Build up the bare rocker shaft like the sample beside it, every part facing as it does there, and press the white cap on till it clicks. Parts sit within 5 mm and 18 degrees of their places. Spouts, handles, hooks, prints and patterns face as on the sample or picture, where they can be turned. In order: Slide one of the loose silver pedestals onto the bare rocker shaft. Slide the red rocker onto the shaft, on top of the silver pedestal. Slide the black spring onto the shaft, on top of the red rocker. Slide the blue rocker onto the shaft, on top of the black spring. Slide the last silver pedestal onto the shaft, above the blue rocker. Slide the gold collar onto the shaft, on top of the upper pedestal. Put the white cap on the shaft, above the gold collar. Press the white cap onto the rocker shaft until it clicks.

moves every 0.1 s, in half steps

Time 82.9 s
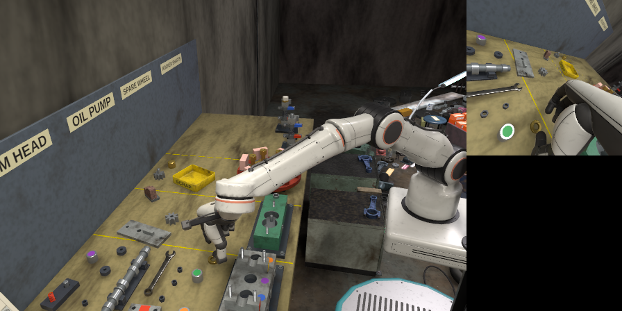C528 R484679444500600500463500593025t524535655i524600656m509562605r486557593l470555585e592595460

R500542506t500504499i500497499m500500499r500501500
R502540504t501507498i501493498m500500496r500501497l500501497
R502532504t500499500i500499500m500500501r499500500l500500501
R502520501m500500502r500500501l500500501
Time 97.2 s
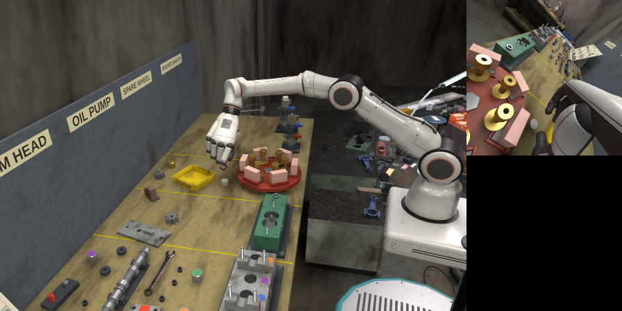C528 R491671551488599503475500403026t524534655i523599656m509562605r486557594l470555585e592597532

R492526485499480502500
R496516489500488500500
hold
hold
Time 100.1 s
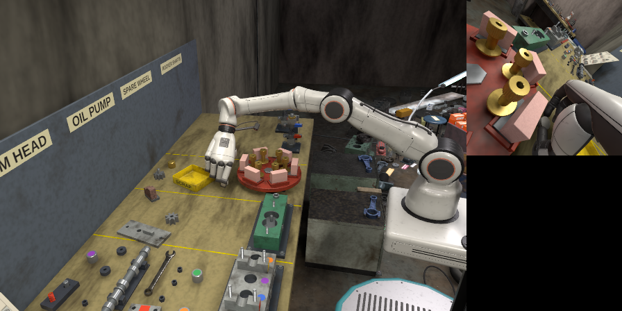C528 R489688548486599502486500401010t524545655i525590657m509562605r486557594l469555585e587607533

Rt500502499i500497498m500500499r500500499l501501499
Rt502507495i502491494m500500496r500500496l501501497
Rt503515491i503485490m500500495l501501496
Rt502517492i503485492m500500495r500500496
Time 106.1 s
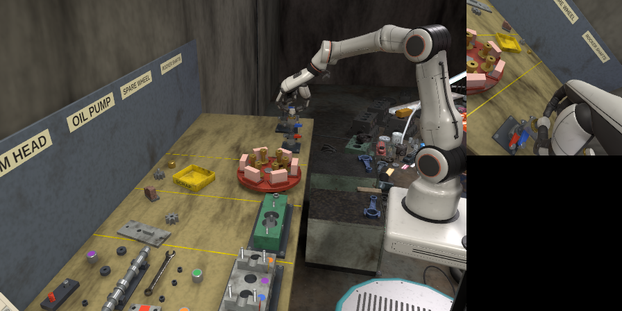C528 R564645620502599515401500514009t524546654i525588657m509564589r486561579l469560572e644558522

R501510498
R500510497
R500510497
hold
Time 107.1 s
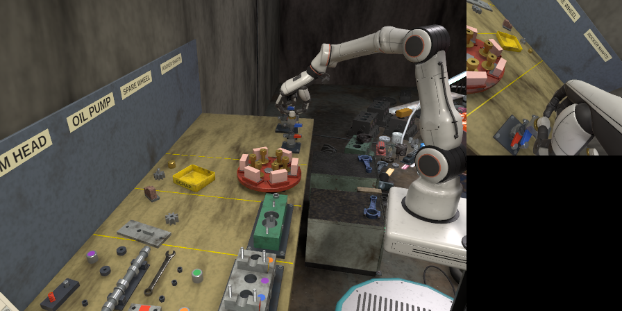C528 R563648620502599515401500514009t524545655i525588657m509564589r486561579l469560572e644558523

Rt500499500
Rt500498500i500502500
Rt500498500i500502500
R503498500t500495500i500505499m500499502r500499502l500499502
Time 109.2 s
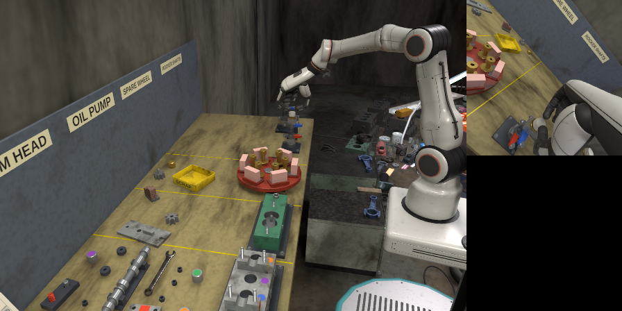C528 R564644620502599515401500514006t524545655i525585657m509562605r486557594l470555584e645558522

Rt500504500i500495500
Rt500504500i500495500
Rt500504500i501495500
Rt500504500i501494500
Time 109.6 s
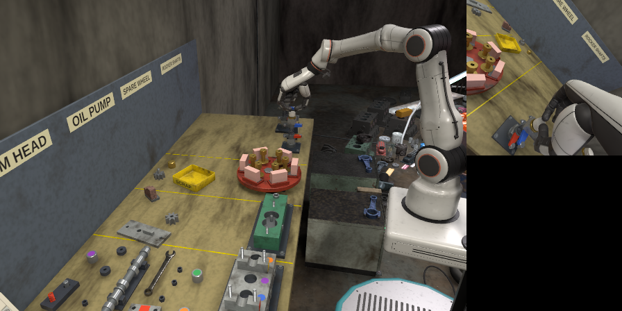C528 R564644620502599515401500514000t524551655i526579657m509561605r486557594l470555584e645558522

Rt500504500
Rt500504500
Rt500504500
R501500498t500505500
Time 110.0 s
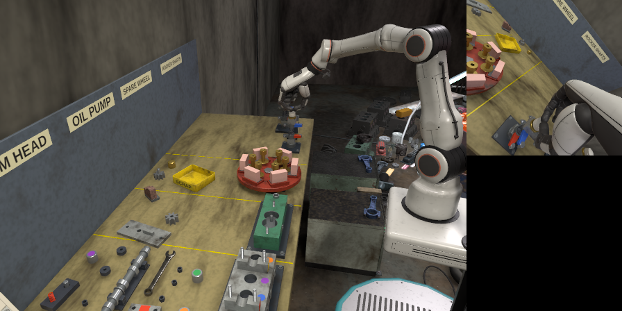C528 R564644620502599515401500514000t524555655i527575657m509562605r486557594l470555584e645558522

R501506498t500500499i500498499
R501514498t501505497i501494496m500500498r500500498l500500499
R501520498t501502498i501496498m500499495r500500496l501500496
R503524500r500500496
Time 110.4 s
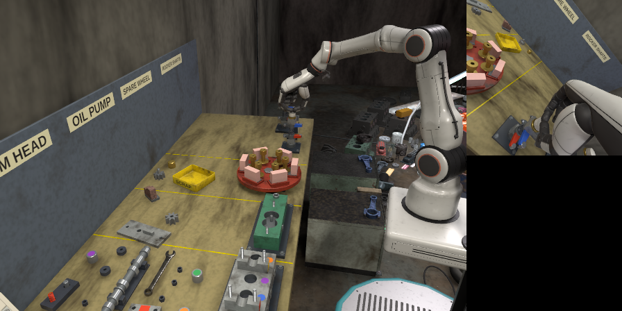C528 R563645620502599515401500514000t524557654i527573655m509561603r486557592l470556583e644558522

R504530498i500498501m500500495r500500496l501501496
R504536498t501508497i501492498r500501497
Rt502516493i502486493m500501497r500501497l500501497
Rt503519491i503483491m500500496r500501496l500501497
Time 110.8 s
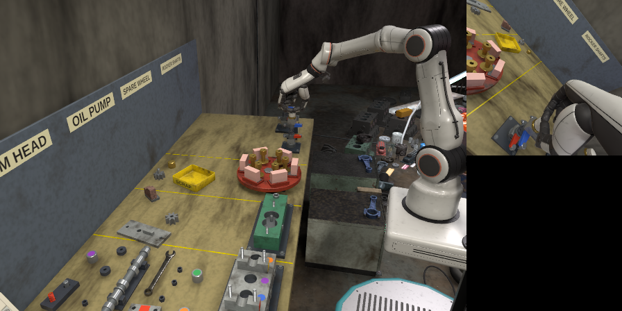C528 R563646620501599515401499514000t524557653i528572654m509562598r486557587l470557579e644558523

R506524500m500500496r500501496l500501497
R506514500m500500496r499501496l500501497
R506506500m500500496r499501496l500501497
R506500500m500501496l500501497
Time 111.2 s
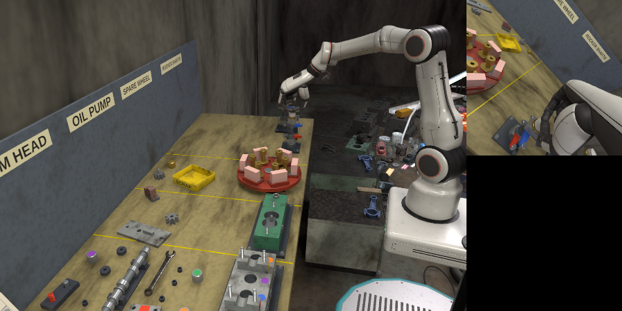C528 R563645620502599515401500514000t523558653i527572654m509562593r486558582l469558575e644558522

R504500501r500502497
Rm500502498l500501498
Rr500502499
R501502498m500501499
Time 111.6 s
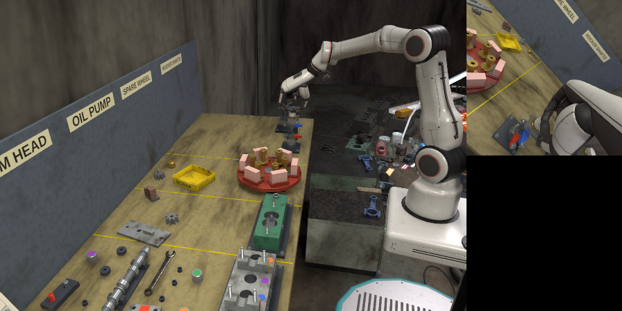C528 R564645620502599515401500514000t523558653i527572655m509564589r486560580l469560572e644558522

Ri503484491
Rt502509494i501493495m500500503r500499502l501499502
Rt501493500i499511500m500499506r500499505l501497508
Rt500481502i497522502m500496511r500499509l501498508
Rt500480502i497523502m499498512r500498507l501498509
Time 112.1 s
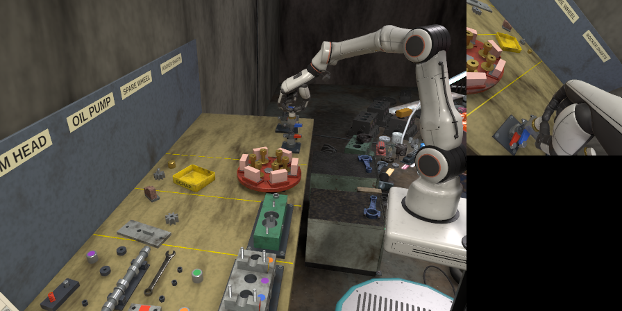C528 R564645620502599515401500514000t524551653i526580654m509562596r486559585l469557578e644558522

Rt500484502i497519503r500499503
Rt500494500m500501505r500500503l501499504
Rt500499500i500501500r500500503
R501498498i500498500
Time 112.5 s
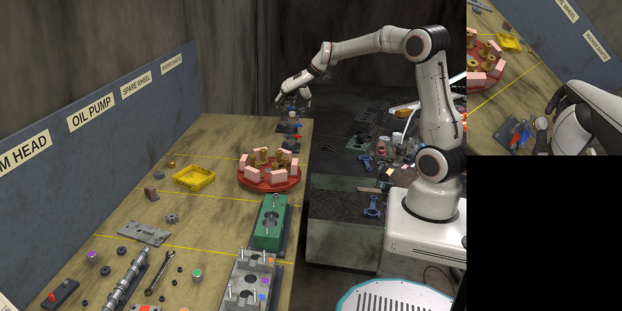C528 R564646620502599515401500514022t524536655i524598657m509561605r486558591l470556584e644558522

R501504498t500501500r500499502
R501512498r500499502
R501516498t500501500i500499500
R501514496i500499500
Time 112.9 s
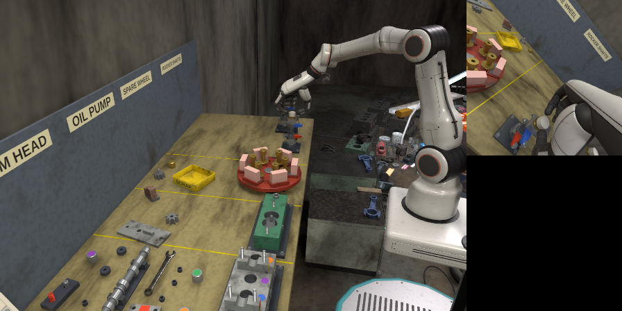C528 R564648620502599515401500514020t524537655i524596657m509561605r486557593l470556585e644558523

Ri500499500
R501500498
hold
hold
Rt500502500i500497500
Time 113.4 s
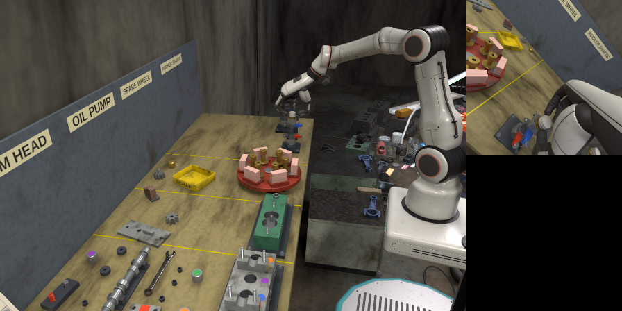C528 R564649620502599515401500514019t524538655i524595656m509561605r486557593l470556585e644558523

Rt501508500i501492500
Rt501511500i502488500
Rt501510500i501495500
Rt500498499i501497498
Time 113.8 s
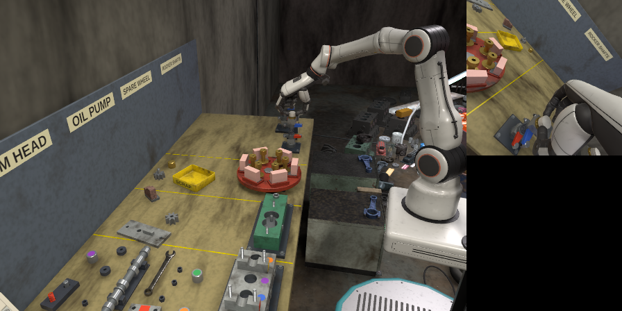C528 R564649620502599515401500514009t524545656i525589658m509561605r486557593l470556585e644558523

Rt500505495i501491494m500500496r500501497l500500497
Rt501513492i503483490r500500496l501500496
Rt502515492i503483491m500500495r500500496
Rt502517493i503481491m500500495r500500496l501501496
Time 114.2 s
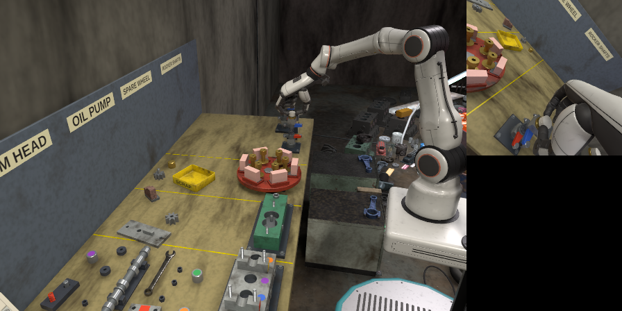C528 R564649620502599515401500514008t524545653i525588656m509561601r486557590l470556582e644558523

R503494497t502516494r500500496
Rm500500496r499501496l501501497
R504494498i504480491m500500496r499501496l500501497
Rm500500496r500501496l500501497
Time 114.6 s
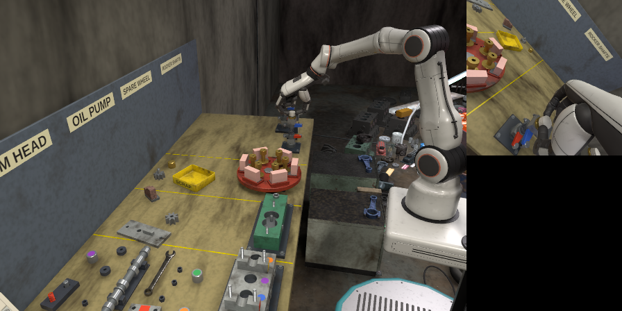C528 R564649620502599515401500514008t524546653i525588656m509562595r486558585l470557577e644558523

Rm500500496r500501496l500501497
Rm500501496r500501497l500501497
R503496497
R503492497m500502498r499502498l500501498
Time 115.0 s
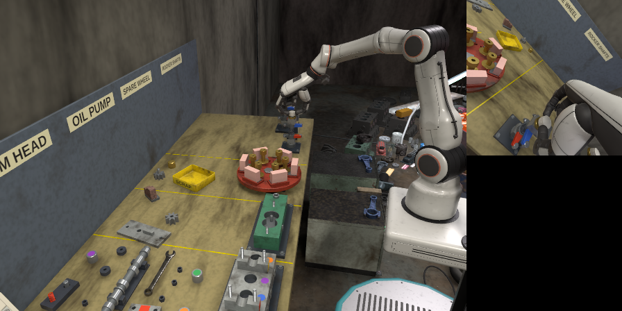C528 R564649620502599515401500514008t524546653i526588657m509562591r486559581l469558574e644558523

R503486497
R504482498
R504484498
hold
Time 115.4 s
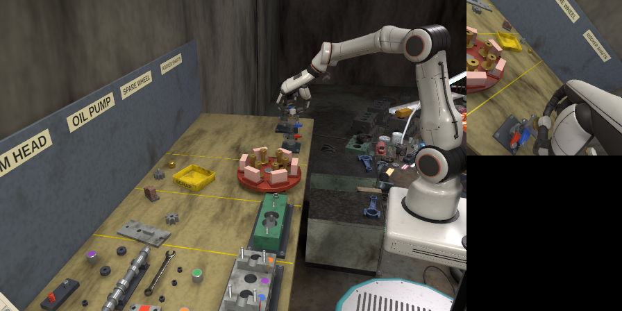C528 R564646620502599515401500514009t525545653i526588657m509564589r486560580l469559572e644558522

R500496497
hold
hold
R501502498
R501506498
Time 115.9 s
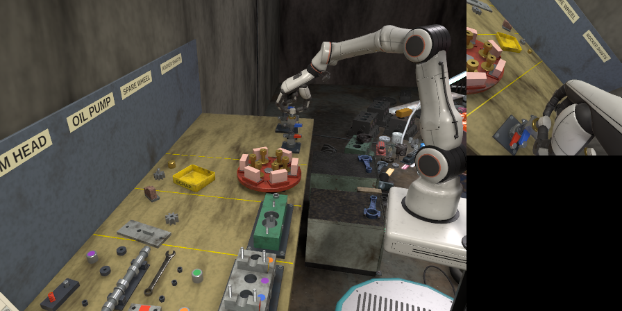C528 R564646620502599515401500514009t525545653i526588657m509564589r486560580l469559572e644558522

R501510498
R501510498
R501508498
R503510497
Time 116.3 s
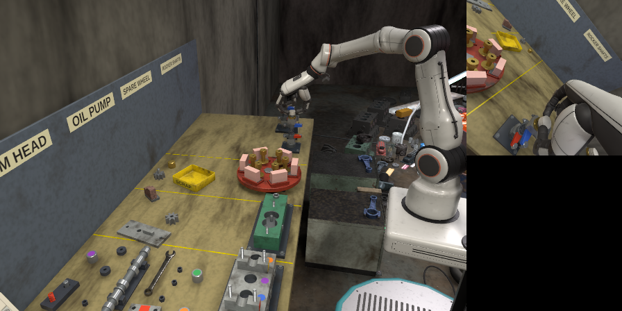C528 R564648620502599515401500514009t525545653i526588657m509564589r486560580l469559572e644558523

hold
hold
hold
R504500498t502512495i502485492
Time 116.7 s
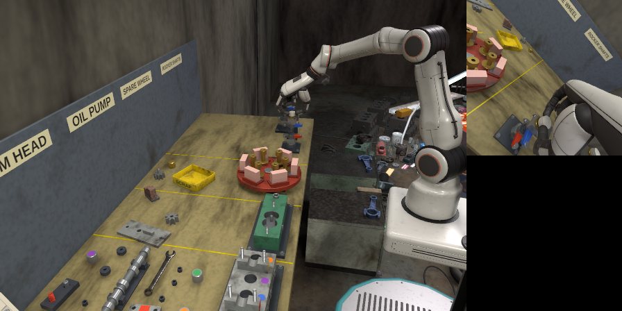C528 R564649620502599515401500514009t524545653i526588657m509564589r486560580l469559572e644558523

R504502498t501504499i501495498
Rt500499500i500501500
Rt500498500
Rt500498500i500501500
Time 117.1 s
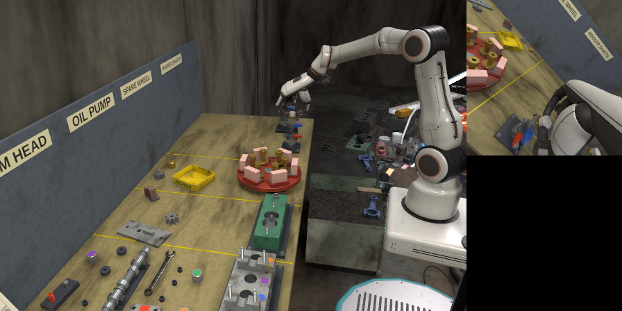C528 R564649620502599515401500514012t524544654i526590657m509564589r486560580l469559572e644558523

R501496498t500498500i500501500
R501488498t499496500i499505499m500499502r500499502l500499502
R503478500m500499508r501496504
R503472500t500497501m500499508r500498508l501497507
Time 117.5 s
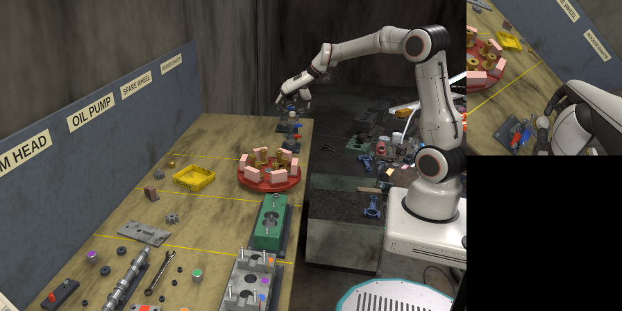C528 R564647620502599515401500514017t524540654i525594656m509563592r486558582l468558574e644558523

R501474498i499500500m500500509r500499506l501499504
R501482498m499500508r500500505l501498508
Rm499499507r500500503l501499506
Rr500500503
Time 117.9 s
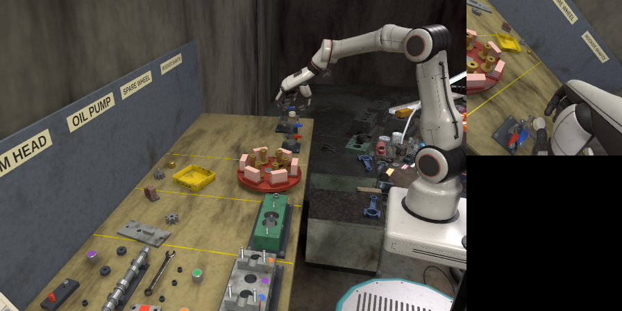C528 R564644620502599515401500514018t524539655i524594657m508562604r486557590l470555583e645558522

Rm500500502r500500503
Rt500503500i500497500r500500504l500500501
Rt500505500i501495500
Ri501495500
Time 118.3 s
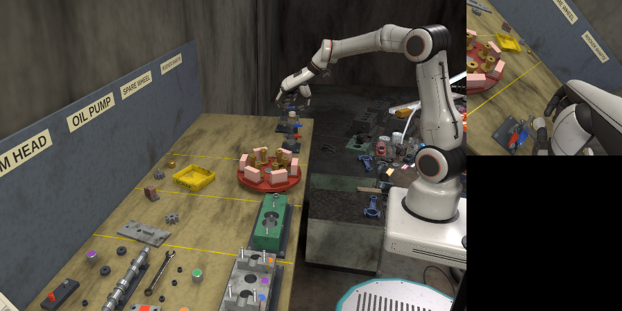C528 R564644620502599515401500514014t524541655i524592657m509562605r486557593l469555584e645558522

Ri501495500
Ri500495500
Rt500502500i500495500
Rt500502500i500495500
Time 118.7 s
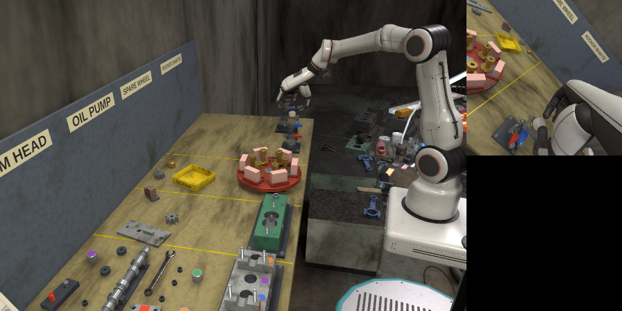C528 R564644620502599515401500514008t524545655i525586657m509562605r486557594l469555584e645558522

Rt500503500i501494500
Rt500504500i501494500
Rt500504500i501494500
Rt500504500i500494500
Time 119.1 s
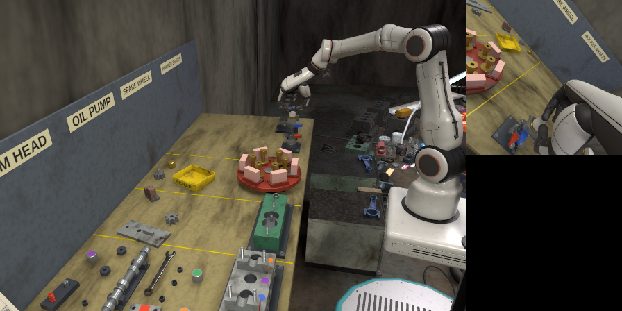C528 R564644620502599515401500514000t524549655i526579657m509562605r486557594l469555584e645558522

Rt500504500i500494500
Rt500504500i500495499
Rt500504500
Rt500504500
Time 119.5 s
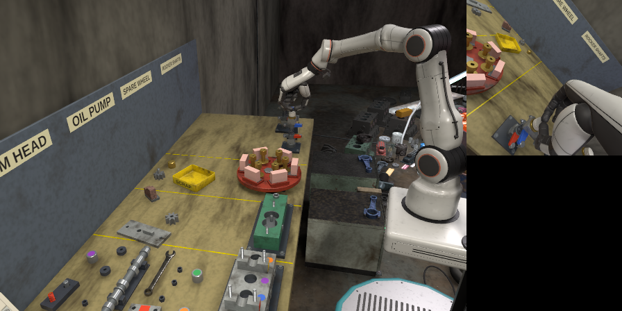C528 R564644620502599515401500514000t524553655i526575657m509562605r486557594l469555584e645558522

R501504498t500505500
R501510498t500505500i500499500
R500516497t500502499i501498499l501500500
R501520498t500502498i501496499m499500496r500500496l501501496
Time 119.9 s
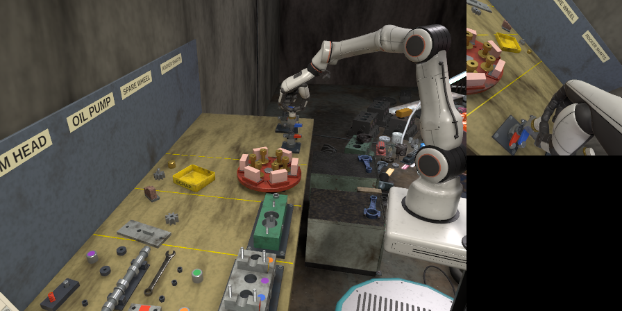C528 R564645620502599515401500514000t524557655i527574656m509562605r486557594l470556584e644558522

R501528498t501504497i502494498
R501534498t502512494i502488495m500500495r500500496
R504536498t503519491i503483491m501500495r500500496l500501497
R504540498t503519491r500500496l501501497
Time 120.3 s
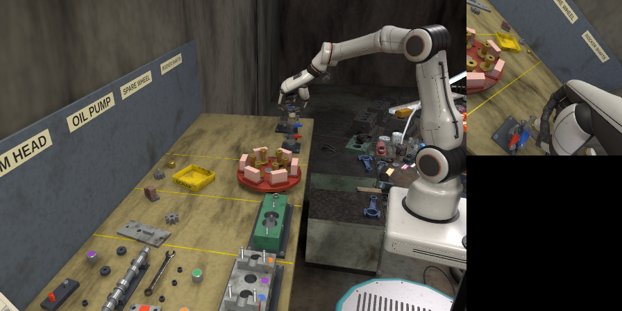C528 R563646620501599515401499514000t524558652i528572653m509562598r486557588l470557579e644558523

R505540497m501500496r500501496l501501497
Rt504518492m500500496r500501496l500501497
R504540501m500500496r500501496l500501497
Rm500500496r499501496l500501497
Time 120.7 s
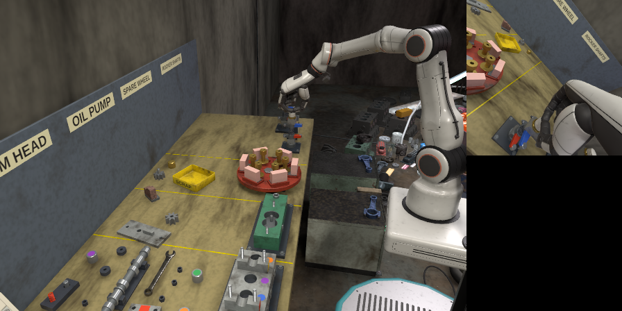C528 R563646620501599515401499514000t523558652i527572653m509562593r486558583l470558575e644558523

Rm500501496r499501497l500501497
R504544501r499501497
R504546501m500502498r500502498
R504548501l500500499
R504552501m500501499r500502499
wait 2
R504546501
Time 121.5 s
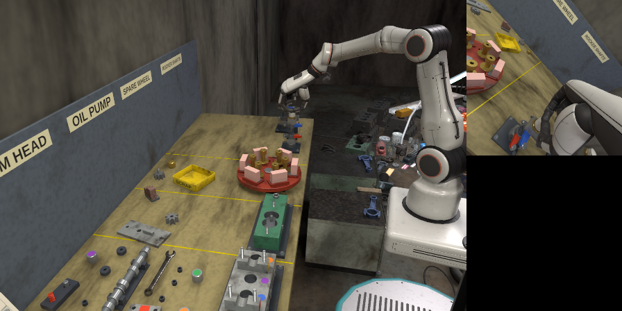C528 R563646620500599516401498514000t523557652i527572653m509564589r486561579l469559572e644558523

R504538501
R504524501
R504512501
R504504501
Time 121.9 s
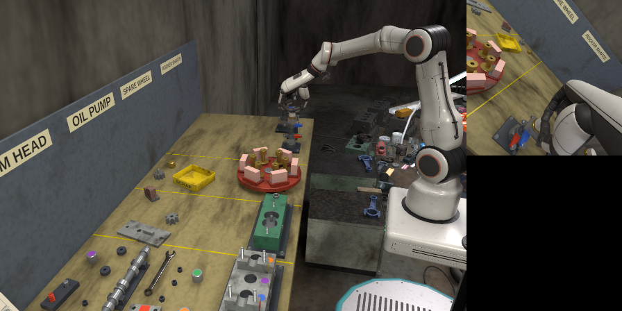C528 R563645620502599515401500514000t523558653i527572654m509564589r486561579l469559572e644558523

R504500501
R503502500501500498500
hold
hold
Rt504515492i503487492m500499501r500500501l500500501
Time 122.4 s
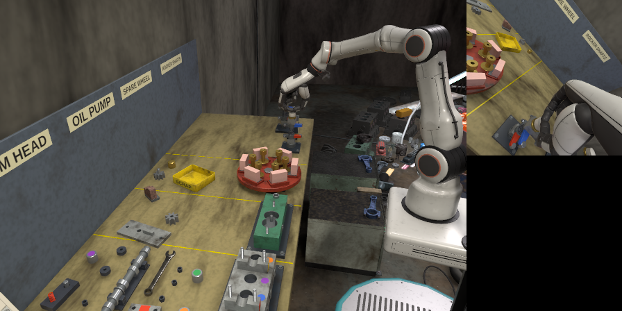C528 R564645620502599515401500514000t523558653i527572655m509564589r486561579l469559572e644558522

Rt502501498i500501497m500500503r500497504l501499502
Rt501487502i498517501m499499508r500497509l501498506
Rt501480501i498518501m500499510r500498507l501498506
R501500498t500482502i497521503m500499507r500499505
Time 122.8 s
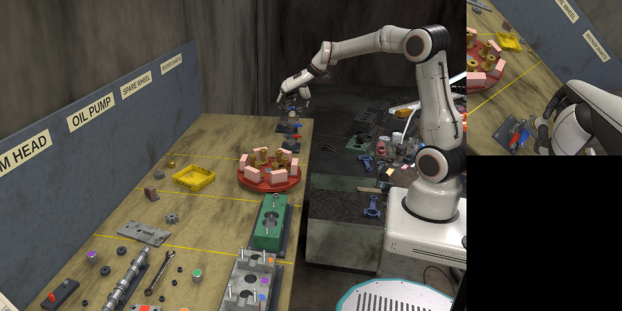C528 R564645620502599515401500514010t525543654i526586654m509563598r486558588l469557578e644558522

Rt499488501i497516503r500500503l500500502
Rt500497500i499508501m499499506r500500503l500500502
Ri500501500r500500503l500500502
R501502498t500501500i500497500r500500503l500500502
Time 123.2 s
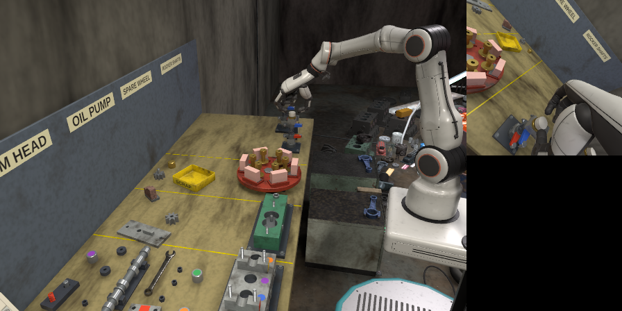C528 R564646620503599515401500514021t524537654i524597656m508561604r486557591l469557581e644558522

R501508498i500497500r500500503l501500502
R501514498l501500502
R501516496
R503512497l500499501
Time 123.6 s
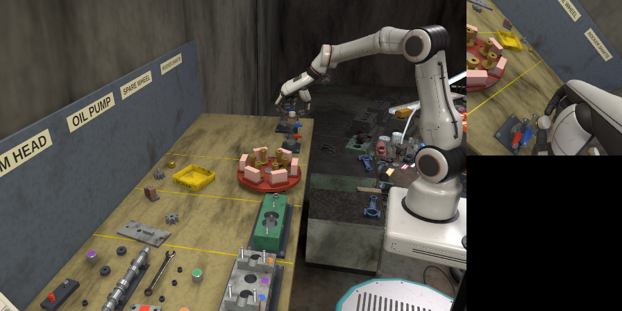C528 R564649620503599515401500514019t524538655i524595657m508561605r486558594l469557583e644558523

R501504498
Rl501499501
Rl501499501
hold
Rt501505500i501494500
Rt500511500i501489500
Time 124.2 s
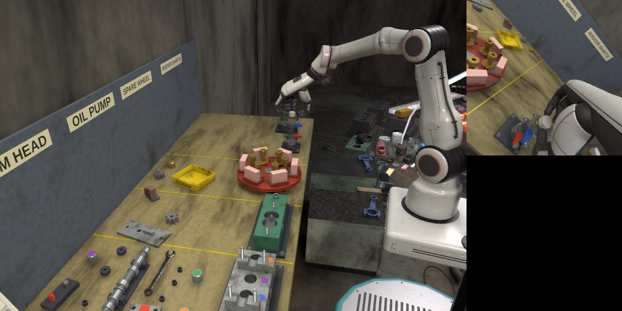C528 R564649620503599515401500514018t524539655i524594657m508561605r486557594l470555584e644558523

Rt500511500i501489500
Rt500498499i500499499
Rt501503496i502493495m500501498r500500497l500501498
Rt502511493i503486491m501500495r500500496l501500496
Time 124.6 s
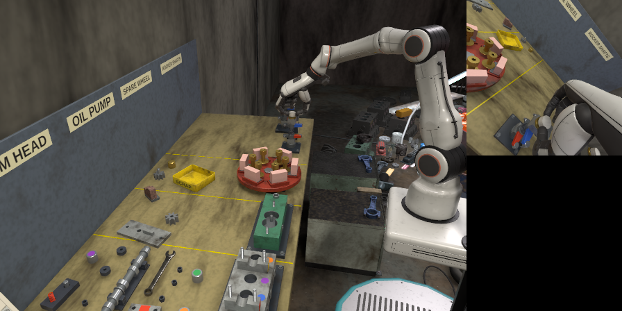C528 R564649620503599515401500514010t525544653i525589656m508562604r486558592l470556583e644558523

Rt502516493i503483491r500500496l501501496
Rm500500495r500500496l501501496
Rt501517494i503481491m500500496r500500496l501501496
R503496497m500500496r500500496
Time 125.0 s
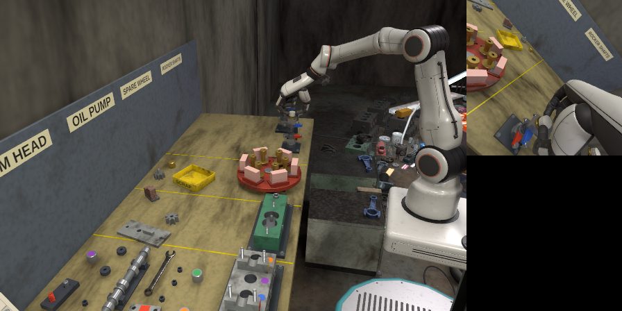C528 R564649620503599515401500514008t525546653i525589656m509562597r486557587l470557578e644558523

R503494497m500500496r500501496l500501497
Rt501512496i503484493m500500496r499501496l500501497
Rm500500496r499501496l500501497
R503498500t502514494i503482491m500501496r499501496l500501497
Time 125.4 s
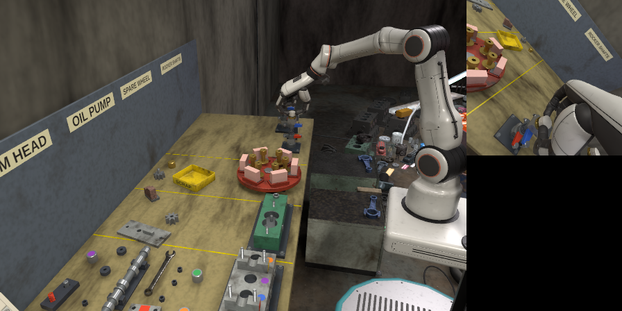C528 R564649620503599515401500514008t524546653i525589657m509562593r486558583l470558575e644558523

Rt502516493i504481490
R503494500m500502498r500502498l500501498
R503484500
R503484497m500501499r500502499
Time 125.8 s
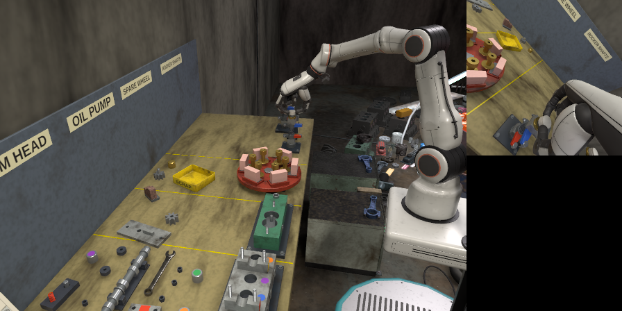C528 R564648620503599515401500514009t525546653i526588657m509564590r486560580l469559572e644558523

R503496497
R500508497t501513495i502484492m500501499r499502499
R501510498t501508497i501488494m500501498r499502498l500501499
R501508498t501505499i501491496
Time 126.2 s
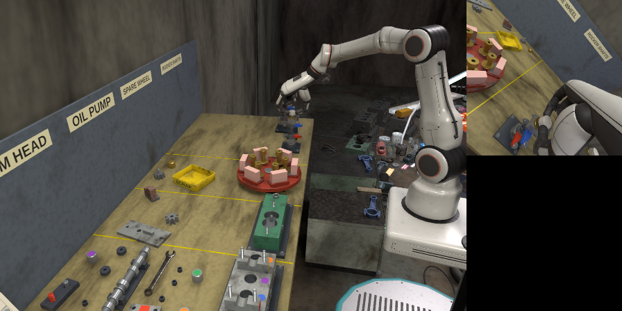C528 R564648620502599515401500514010t525546653i525588657m509565588r485561579l469560572e644558523

Rt501506498i502490495m500499500r500500499
Rt501509497i502488495l501499501
Rt501512495i502486493r500500501
Rt501513495i502484493
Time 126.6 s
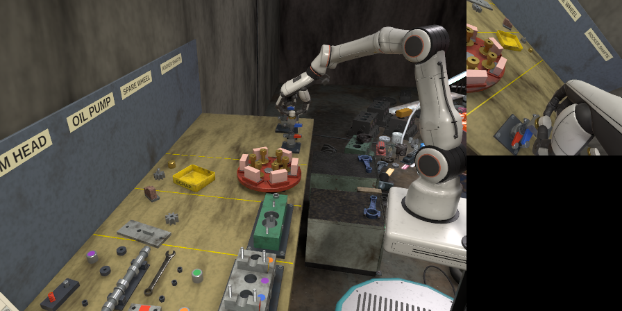C528 R564649620503599515401500514009t525545654i525588656m509564588r486561579l469560572e644558523

Rt501507498i502492497
R504500498t500500501i501500500r500500499l500501499
Rt500499500i500501500
Rt500498500i500502500
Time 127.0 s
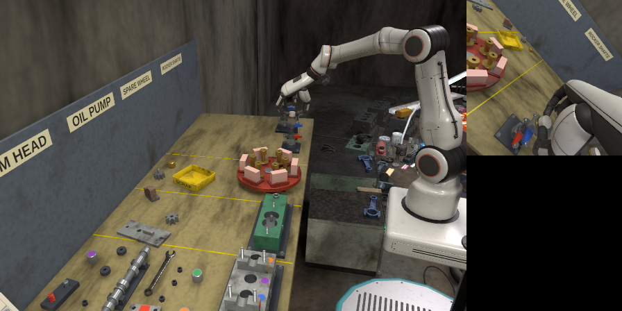C528 R564649620503599515401500514012t525544654i525590657m509564588r486561578l468560571e644558523

Rt500497499i500501499
Rt500497500i500502499
R501492498t500497500i500503499
R500482500i499503500
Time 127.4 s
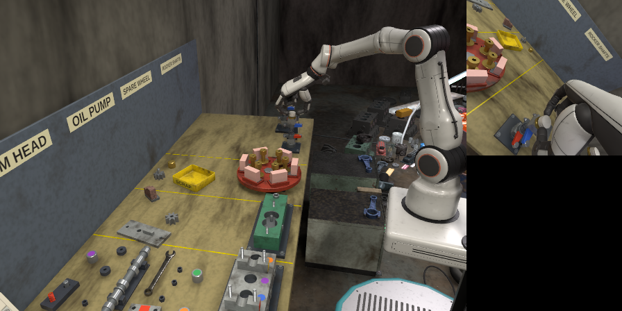C528 R564649620503599515401500514016t525541654i525593656m509564588r486561578l468560571e644558523

R500474500m500499503r500499502l500499502
R500474500t500499500m500499508r500495505l501498504
R498480499m500497510r500499507l501498506
R501488498t500499501i500499500m500498510r500496507l502497508
